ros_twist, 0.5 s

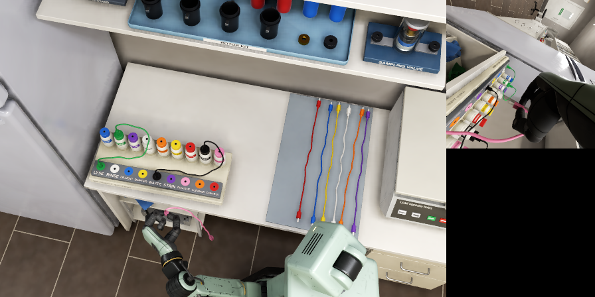R 295 444 963, 96 -21 -19, 21 98 -1, 0, tips 23 43 128, 24 69 131, 8 54 75, -13 52 67. Base. Camera -177 210 2530, 41 4 -91, 6 -100 -2

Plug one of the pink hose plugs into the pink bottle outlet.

twist: {linear: {x: 0.093, y: -0.007, z: 0.067}, angular: {x: 0.00, y: 0.06, z: 0.09}}
gripper: {position: 0.000}
thumb: {thumb_x: 0.000, thumb_y: 0.000, thumb_z: 0.000}
index: {index_x: 0.000, index_y: -0.001, index_z: -0.002}
middle: {middle_x: 0.000, middle_y: 0.000, middle_z: 0.000}
ring: {ring_x: 0.000, ring_y: 0.000, ring_z: 0.000}
cmd_vel: {linear: {x: 0.000, y: 0.000}, angular: {z: 0.000}}
